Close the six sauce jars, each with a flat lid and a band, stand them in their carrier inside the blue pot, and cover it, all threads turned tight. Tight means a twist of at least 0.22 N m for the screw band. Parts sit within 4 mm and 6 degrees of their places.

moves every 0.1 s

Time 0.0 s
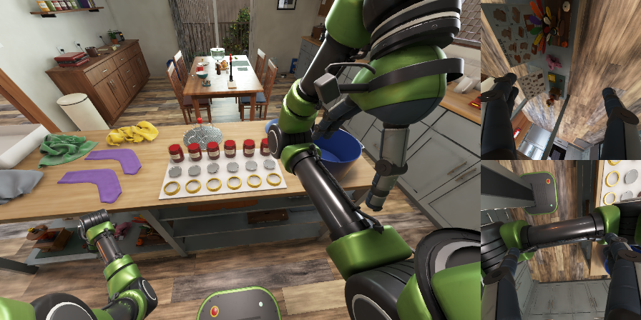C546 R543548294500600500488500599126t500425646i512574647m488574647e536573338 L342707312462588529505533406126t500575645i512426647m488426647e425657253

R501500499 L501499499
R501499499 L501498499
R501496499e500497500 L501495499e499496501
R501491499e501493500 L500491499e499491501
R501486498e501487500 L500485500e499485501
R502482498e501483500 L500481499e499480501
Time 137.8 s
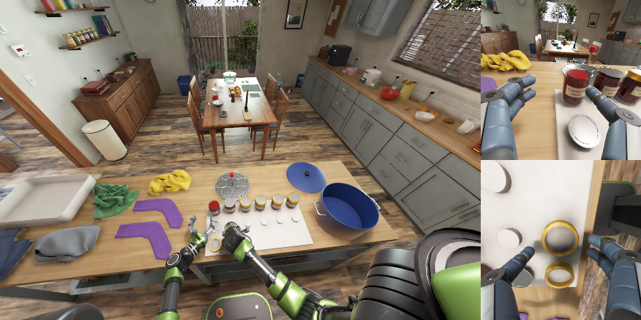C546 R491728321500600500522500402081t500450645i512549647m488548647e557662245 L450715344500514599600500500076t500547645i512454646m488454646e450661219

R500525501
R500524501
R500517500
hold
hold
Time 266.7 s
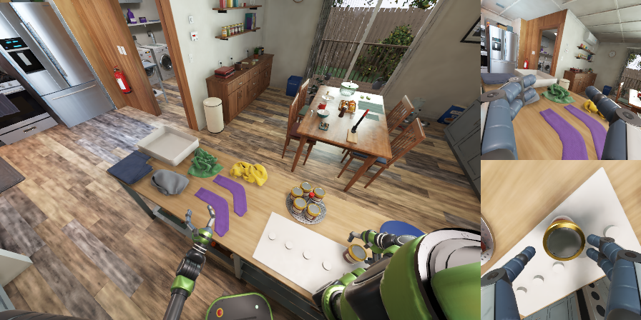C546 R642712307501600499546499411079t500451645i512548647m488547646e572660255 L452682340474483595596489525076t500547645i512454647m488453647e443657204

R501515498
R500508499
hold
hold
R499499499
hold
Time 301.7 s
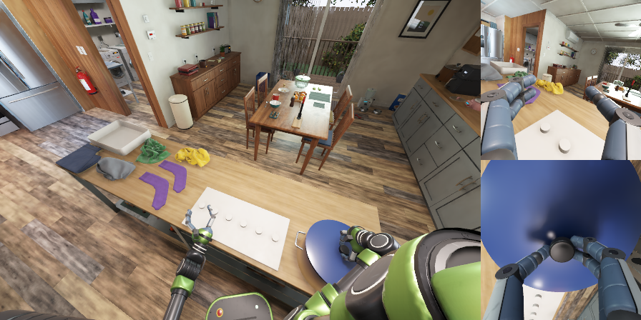C546 R612690301500600498496498400027t500478645i512523647m488522646e543661239 L452682340474483595596489525076t500547645i512454647m488453647e443657204

R499507499
R499506499
R500506500
R500505500
R500504499
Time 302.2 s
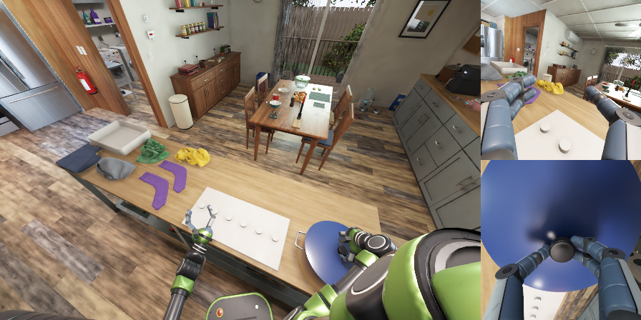C546 R612693301500600498496498400027t500478645i512523647m488522646e542661238 L452682340474483595596489525076t500547645i512454647m488453647e443657204

hold
hold
R499500499
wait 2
Rt500514495i500487496m500488496
Rt500499500i500499500m500499500
R500498499t500499500i500501500m500501500
R500496499t500498500i500503500m500503500
R500490500t500497500i500504500m500504500
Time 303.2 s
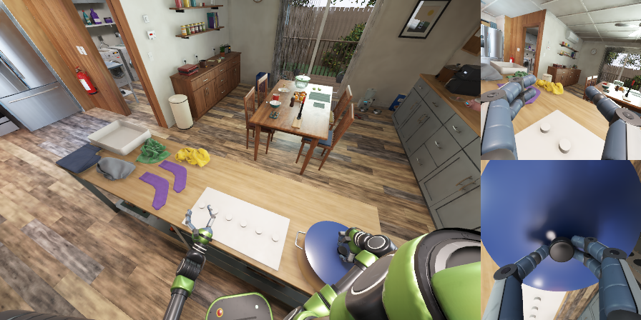C546 R612693301500600498496498400032t500475645i512525647m488524647e542661238 L452682340474483595596489525076t500547645i512454647m488453647e443657204

R500485499t500492500i500509500m500509500
R499479498t500486501i500514500m500514500
R498476495i500511500
R495470489
R493466483t500497500
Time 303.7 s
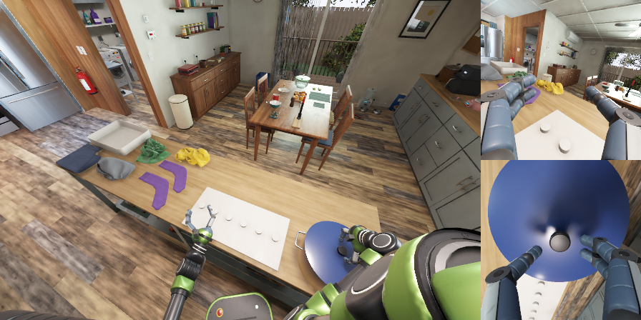C546 R611685300500600498496498400059t500461646i512538647m488538647e543661239 L452682340474483595596489525076t500547645i512454647m488453647e443657204

R492467481
R493473483
R495483489
hold
hold
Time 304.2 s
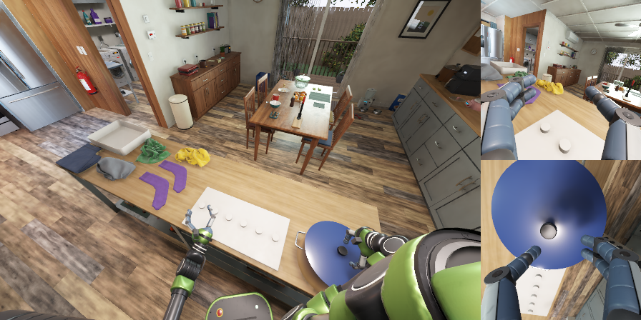C546 R609675295500600498496498400061t500460646i512538647m488539647e543661240 L452682340474483595596489525076t500547645i512454647m488453647e443657204

hold
hold
hold
hold
R500500499
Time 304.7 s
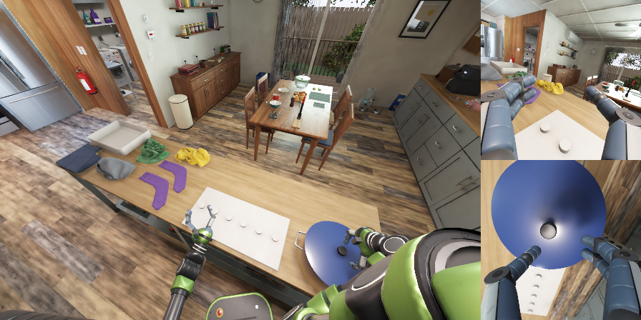C546 R609675294500600498496498400061t500460646i512538647m488539647e543661240 L452682340474483595596489525076t500547645i512454647m488453647e443657204

hold
hold
hold
